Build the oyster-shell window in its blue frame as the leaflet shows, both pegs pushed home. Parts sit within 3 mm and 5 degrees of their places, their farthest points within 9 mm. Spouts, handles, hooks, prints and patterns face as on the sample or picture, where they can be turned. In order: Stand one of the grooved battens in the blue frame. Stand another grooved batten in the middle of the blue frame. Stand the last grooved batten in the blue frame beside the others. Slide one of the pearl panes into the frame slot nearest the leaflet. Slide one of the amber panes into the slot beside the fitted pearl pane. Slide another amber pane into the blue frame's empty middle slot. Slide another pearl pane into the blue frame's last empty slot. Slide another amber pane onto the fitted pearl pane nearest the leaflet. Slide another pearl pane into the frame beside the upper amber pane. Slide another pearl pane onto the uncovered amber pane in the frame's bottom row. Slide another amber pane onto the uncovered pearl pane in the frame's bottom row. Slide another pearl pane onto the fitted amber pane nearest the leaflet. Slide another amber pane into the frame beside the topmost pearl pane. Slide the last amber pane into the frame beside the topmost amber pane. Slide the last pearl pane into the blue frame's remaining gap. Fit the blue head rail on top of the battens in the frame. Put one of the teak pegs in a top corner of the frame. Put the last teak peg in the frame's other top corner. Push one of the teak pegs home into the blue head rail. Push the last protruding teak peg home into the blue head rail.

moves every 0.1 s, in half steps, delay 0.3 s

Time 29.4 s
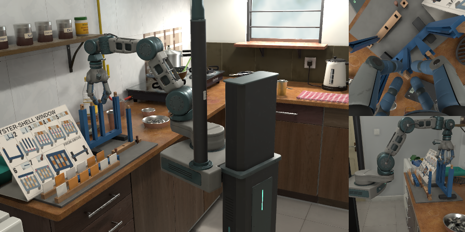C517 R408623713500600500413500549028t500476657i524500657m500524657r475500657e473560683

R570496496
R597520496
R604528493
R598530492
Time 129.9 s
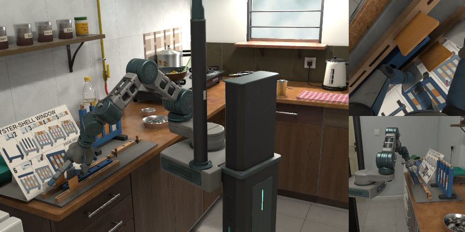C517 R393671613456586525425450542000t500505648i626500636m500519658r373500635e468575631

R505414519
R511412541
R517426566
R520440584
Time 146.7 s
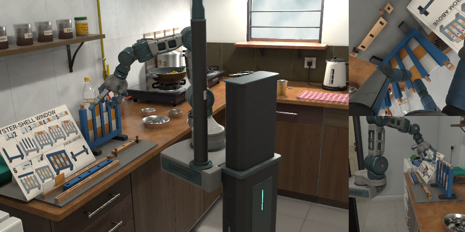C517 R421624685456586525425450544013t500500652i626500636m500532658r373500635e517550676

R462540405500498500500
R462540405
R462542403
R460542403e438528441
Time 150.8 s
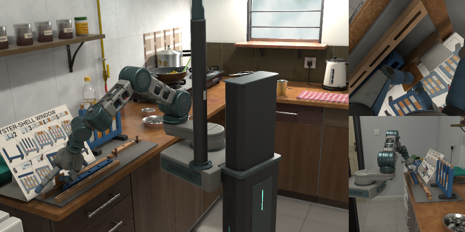C517 R386672600457587525425450543000t500505648i626500636m500520658r373500635e462580620

R504424512
R511416531
R519422556
R529440578e542462568
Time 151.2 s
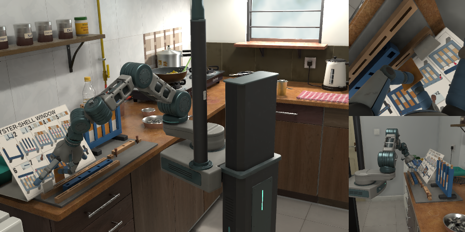C517 R386660601457587525425450543000t500505648i626500635m500520658r373500635e464574623

R534456594
R535462600
R534462598
R536462595
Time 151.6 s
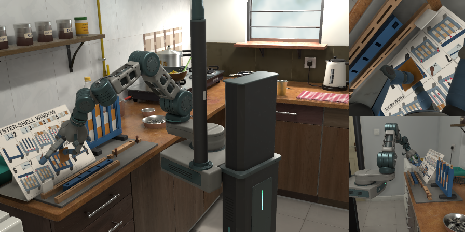C517 R392647616456587524425450543000t500505648i626500635m500520658r373500635e473565636

R536462595
R534462598
R534462598
R536462597
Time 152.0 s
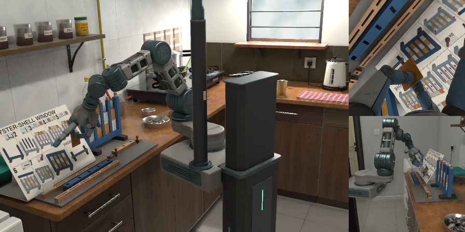C517 R399639637456586524425450543000t500505648i626500635m500520658r373500635e484558652

R536460597
R534460598
R535462600
R536462597
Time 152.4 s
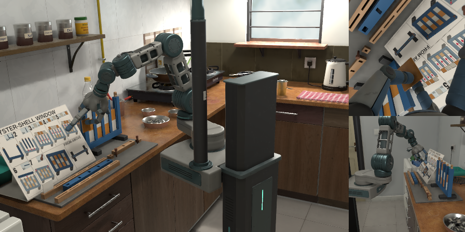C517 R407630658456587524425450543000t500505648i626500635m500520658r373500635e497553665

R536462597
R534462598
R534462598
R536460597
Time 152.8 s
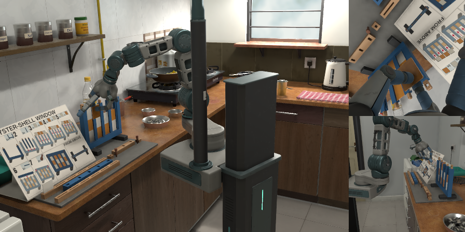C517 R414622679456587524425450543000t500505648i626500635m500520658r373500635e510551674

R530462596
R520466598
R497476590
R468490574
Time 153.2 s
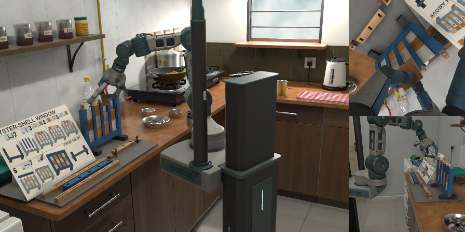C517 R421614700456587524425450543000t500505648i626500635m500520658r373500635e520550678

R454502550
R458506529
R476502514
R493500507
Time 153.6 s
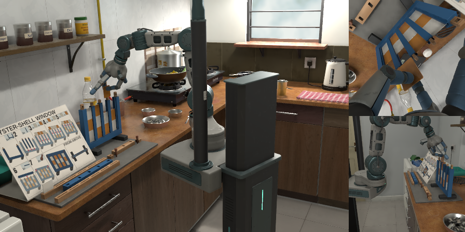C517 R417611715457587524424451543000t500505648i626500635m500520658r373500635e514551681

hold
hold
R500500498
hold
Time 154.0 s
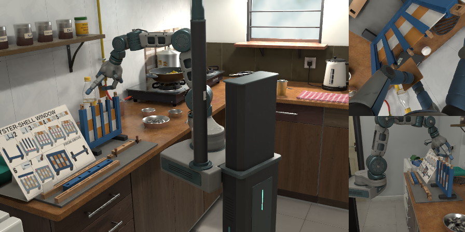C517 R414612718457587525425450543000t500505648i626500635m500520658r373500635e511552682

hold
R500502500500502500500
R500508500500504500500
R500518498500504500500
R500526498
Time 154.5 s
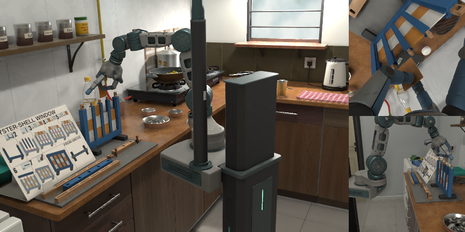C517 R414612718457587525425450543000t500505648i626500635m500520658r373500635e511552682

R500530500
R500534500
R500540502500498500500
R502546502500496500500
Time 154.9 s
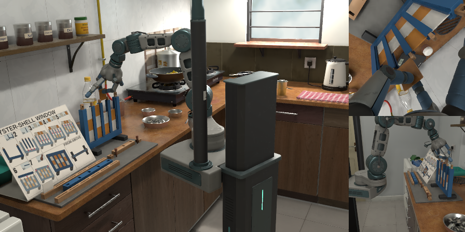C517 R413617717457587526426450545000t500505648i626500635m500520658r373500635e510552682

R502548500500494500500
R502544498
R502534500
R500522500
